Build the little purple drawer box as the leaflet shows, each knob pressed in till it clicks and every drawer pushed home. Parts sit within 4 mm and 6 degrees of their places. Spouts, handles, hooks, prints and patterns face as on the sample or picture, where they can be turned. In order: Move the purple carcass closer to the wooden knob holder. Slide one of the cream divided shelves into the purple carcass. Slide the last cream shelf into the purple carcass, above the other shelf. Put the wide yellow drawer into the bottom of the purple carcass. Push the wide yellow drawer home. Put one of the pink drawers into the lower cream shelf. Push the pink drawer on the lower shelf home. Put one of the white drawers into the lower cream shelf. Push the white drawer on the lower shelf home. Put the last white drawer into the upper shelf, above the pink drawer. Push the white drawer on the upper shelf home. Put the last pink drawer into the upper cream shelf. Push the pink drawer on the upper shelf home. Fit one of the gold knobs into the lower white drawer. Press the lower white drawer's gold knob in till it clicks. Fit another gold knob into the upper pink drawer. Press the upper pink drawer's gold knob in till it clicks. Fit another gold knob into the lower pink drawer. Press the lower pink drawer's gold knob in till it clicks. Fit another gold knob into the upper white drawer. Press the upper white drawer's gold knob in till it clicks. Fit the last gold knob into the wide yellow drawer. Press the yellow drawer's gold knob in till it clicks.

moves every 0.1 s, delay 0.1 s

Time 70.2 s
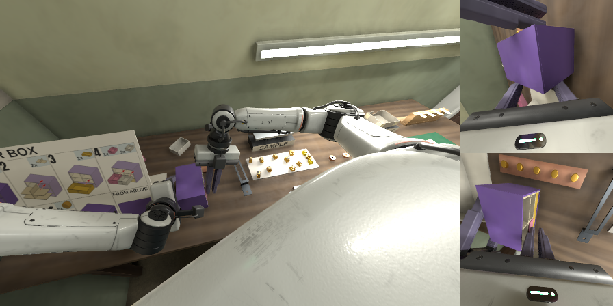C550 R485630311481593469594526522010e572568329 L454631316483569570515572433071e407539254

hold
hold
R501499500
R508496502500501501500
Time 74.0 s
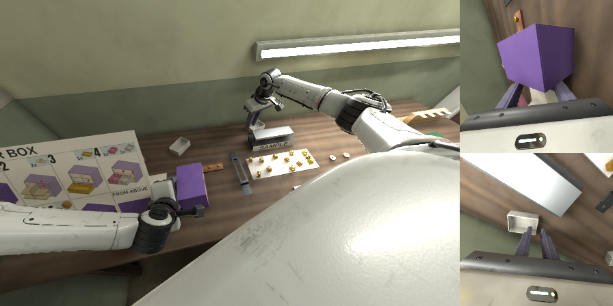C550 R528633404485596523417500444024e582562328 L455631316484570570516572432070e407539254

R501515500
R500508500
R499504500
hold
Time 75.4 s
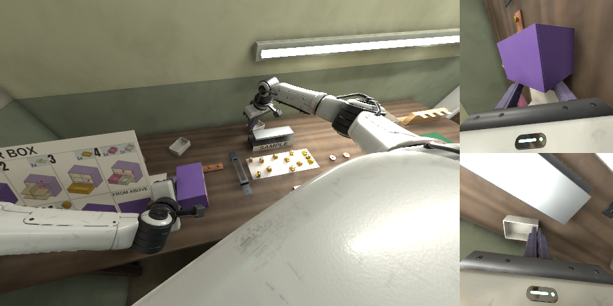C550 R529639404485596523417500444001e582564327 L455631316484570570516572432070e407539254

R500491499
R500476498500498499500
R499464496500494498500
R496463487499484496500
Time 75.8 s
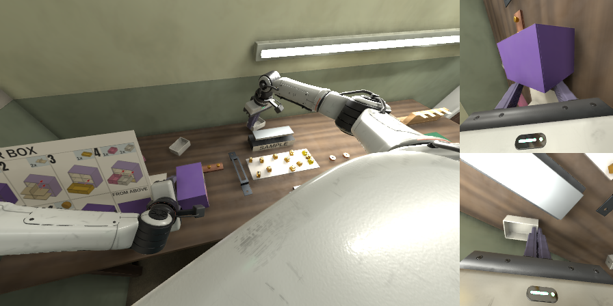C550 R528629403485596522420502440001e584560328 L455631316484570570516572432070e407539254

R493470478498473494500
R492479472498468493500
R491487470497467493500
R490493469497467494500
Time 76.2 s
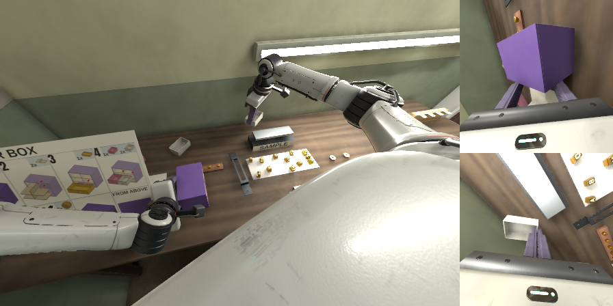C550 R525619391487598514455506411001e586556328 L455631316484570570516572432070e407539255

R490496468497468495500e503493500
R491498466497468496500e503495500
R490499465496467496500
R490501465496467497500
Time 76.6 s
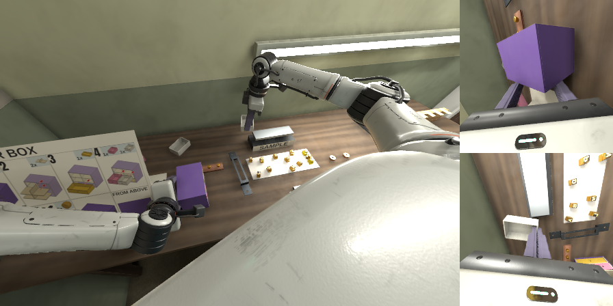C550 R520617376490599503505504400001e587555328 L455631316484570570516572432070e407539255

R489501466496467498500
R490501466496467498500
R490500465496467499500
R490500465496468500500
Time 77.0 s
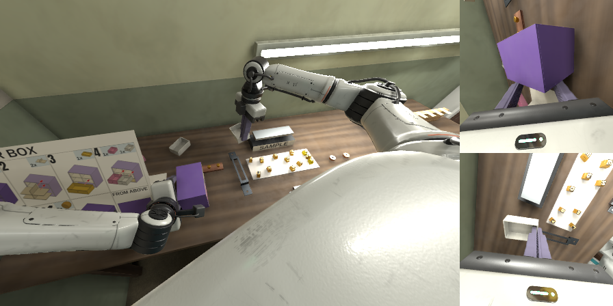C550 R516618361493600494553498416001e586555328 L455631316484570570516572432070e407539254

R490500465495468501500
R490500466495467501500
R490502466494467502500
R491504467494468502500
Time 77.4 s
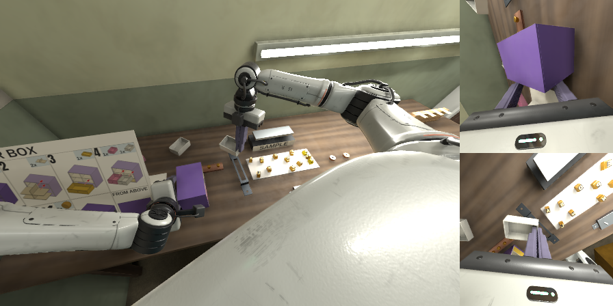C550 R511618345497599484588495453001e583557329 L455631316484570570516572432070e407539254

R491506468494468503500
R491511469494467504500
R491517472494469504500
R489522479496479503500
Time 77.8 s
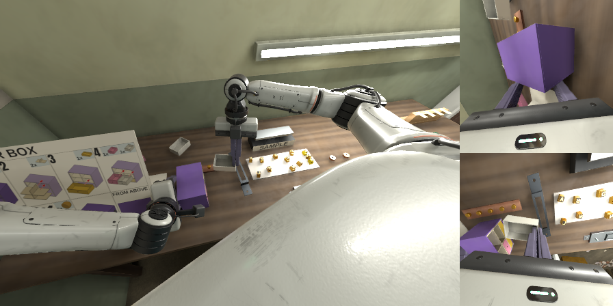C550 R507623332503597475600498501001e578560330 L455631316484570570516572432070e407539254

R488522488498489502500
R490513494
R492504498
hold
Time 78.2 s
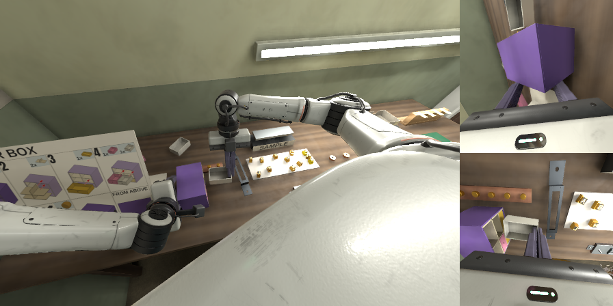C550 R503629328504596473599499511001e574564330 L455631316484570570516572432070e407539254

R499500500
hold
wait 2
R497500500499500501500
R495500500
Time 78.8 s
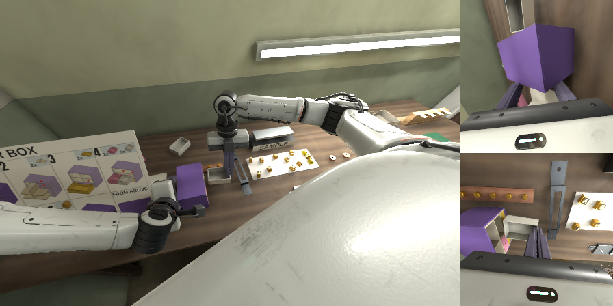C550 R502629328503596473599500510001e573564330 L455631316484570570516572432070e407539255

R494500499
R494499498
R494499498
R494500499
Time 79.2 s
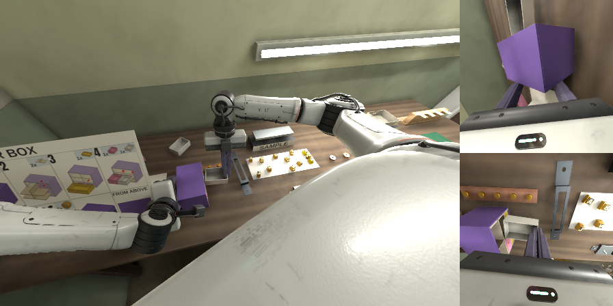C550 R499629327503596473599500511001e571565330 L455631316484570570516572432070e407539254

R495500497
R496500495
R495500495 L501501500
R494500496500499500500
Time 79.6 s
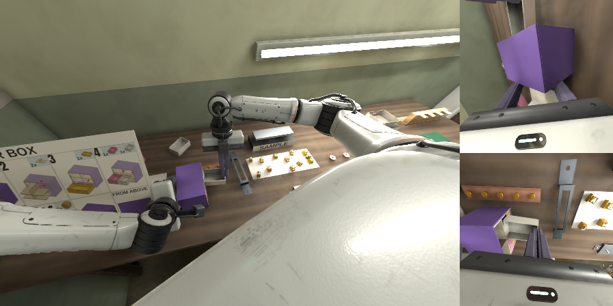C550 R497629326503596473599500510001e570565331 L455631316484570570516572432070e407539254

R493500499500497500500
R493500501499496500500 L500501501
R492500502499495501500 L500502501
R492500503500494501500
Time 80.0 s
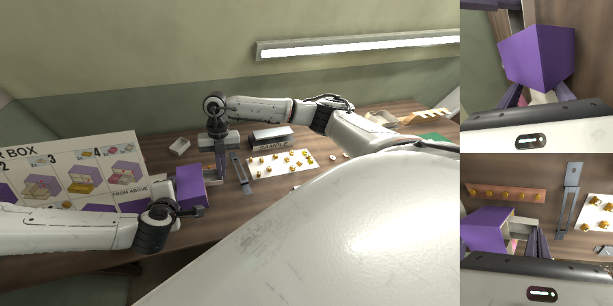C550 R495629326504596473599500515001e566565331 L455631316484569570515572432071e407539254

R495500502
R497500501
hold
hold
R497500502500497500500
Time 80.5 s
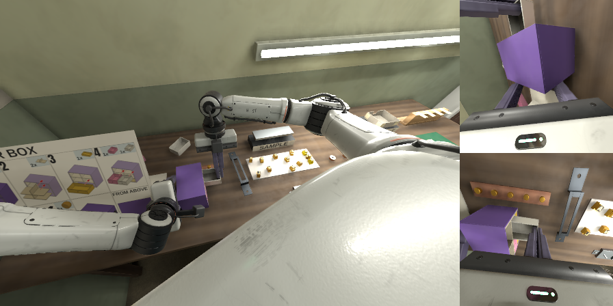C550 R493629327505596473598500518001e564565331 L455631316484569570516572433071e407539254

R493501502500495500500
R486501500500496500500 L500503500
R481501497
R483500497
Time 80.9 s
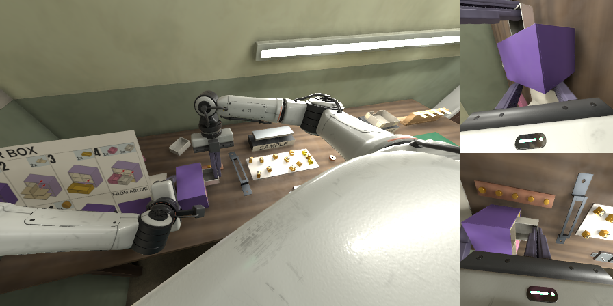C550 R489629327506596473597500524001e557565332 L455631316484569570516572433071e407539255

R488500498500500500511
R494500499
hold
hold
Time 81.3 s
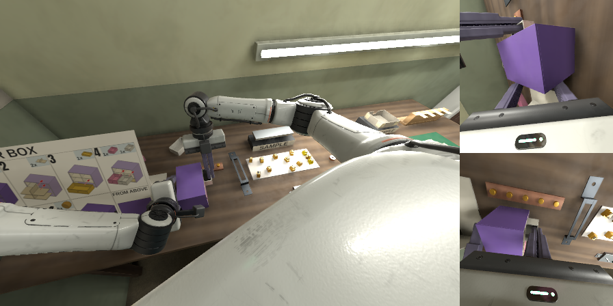C550 R485629326507596473597500524012e554566332 L455631316484569571516572433071e407539255

hold
hold
hold
R500496500
R500491500500500501500
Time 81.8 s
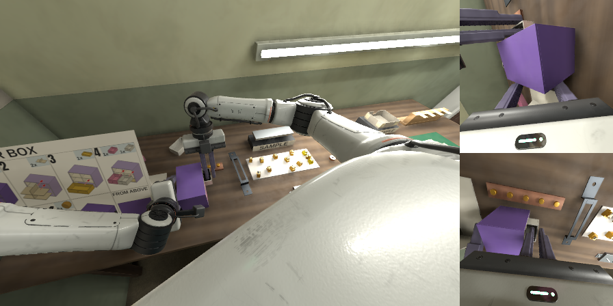C550 R485629326507596473597500524012e554565332 L455631316484569571516572433071e407539255

R502486501499500503500
R506484502498500505500
R511490504497500510500
R515499506496500514500
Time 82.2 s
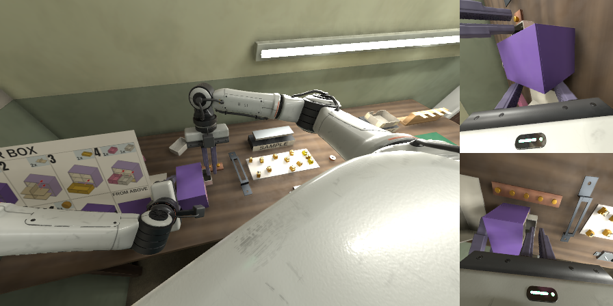C550 R487623327498596471597510524012e563564332 L455631316484569571516572433071e407539255

R515507505496500514500
R509512504497500512500
R499515501 L500503499
R490515498499499502500
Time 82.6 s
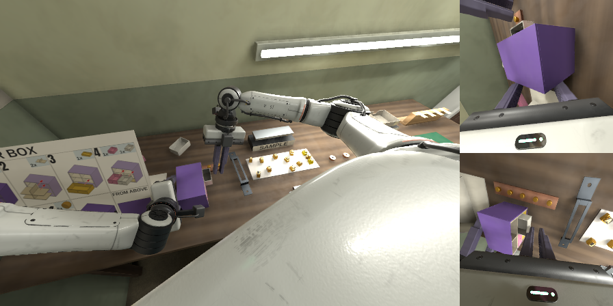C550 R491627329482593467594527523012e575566329 L455631316484569571516572433071e407540255

R482510495
R480503495
R481501495
R484501495
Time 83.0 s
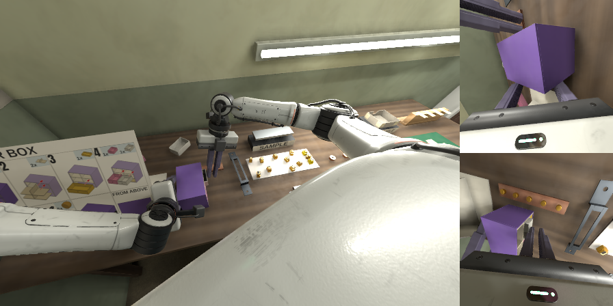C550 R483630327481592467593527524012e568569330 L455631316484569571516572433071e407540255

R489501496
R492501497
hold
hold
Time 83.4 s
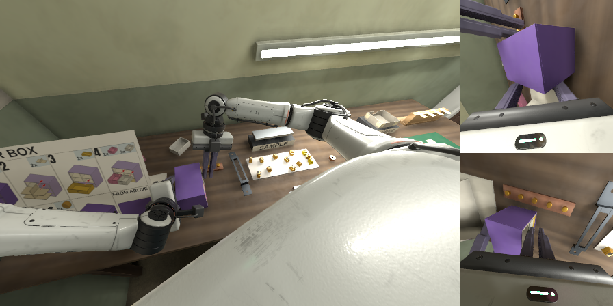C550 R481630327482593467594526524011e566569330 L454631316483569570516572433071e407540254

R495501498
hold
R496501498
R501498499
R507496503501500501500
R512494516504497503500
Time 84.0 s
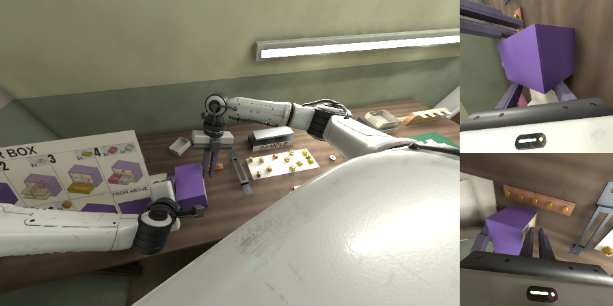C550 R483629327482593467593527524012e568568330 L455631316483569571516572433071e407540255

R511492530507493505500
R498494543512489508500 L501502499
R483498551517487510500 L500501499
R469499549519485510500
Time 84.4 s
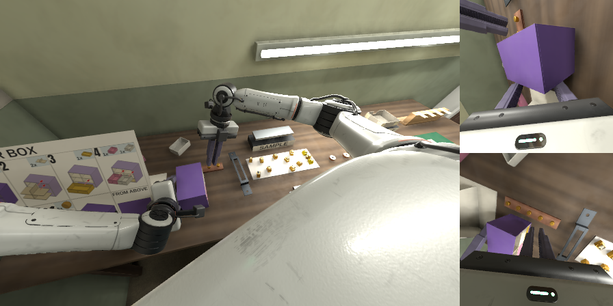C550 R482626344475595481585531543012e569565330 L455631316484569570516572433071e407539255

R459499543520484509512 L500500499
R453499538520485508500
R451498534521485507500 L500499500
R448498525522485506500
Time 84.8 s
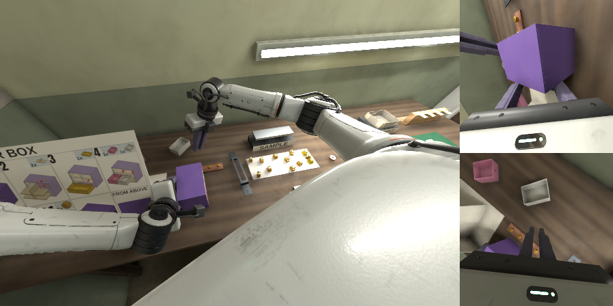C550 R463626362465594502567524570024e555565332 L455631316484570570516572432070e407539254

R445498515522486505500
R447501506521487504500
R454506500518489504500
R472510498511493503500
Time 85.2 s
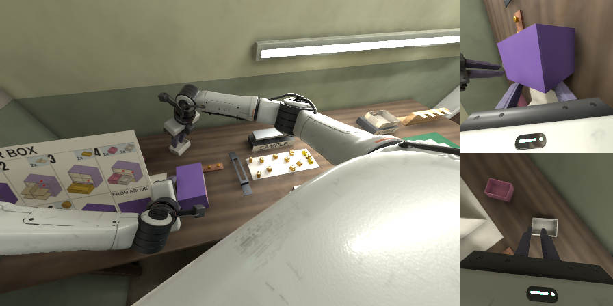C550 R440627366458588522550503586024e541566330 L455631316484570570516572432070e407539254

R490513498504498501500
R498509499
hold
hold
